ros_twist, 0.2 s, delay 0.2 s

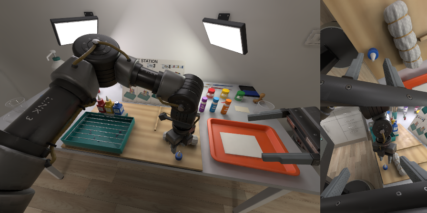R 355 -221 301, 13 90 -42, 99 -13 3, 110. L 432 -36 87, 1 0 -100, 71 -71 1, 44. Camera 134 8 560, 76 8 -65, 11 -99 0

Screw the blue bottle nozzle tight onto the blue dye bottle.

right_twist: {linear: {x: 0.000, y: 0.000, z: 0.000}, angular: {x: 0.00, y: 0.00, z: 0.00}}
right_gripper: {position: 0.110}
left_twist: {linear: {x: 0.000, y: 0.000, z: 0.000}, angular: {x: 0.01, y: -0.01, z: 0.02}}
left_gripper: {position: 0.044}
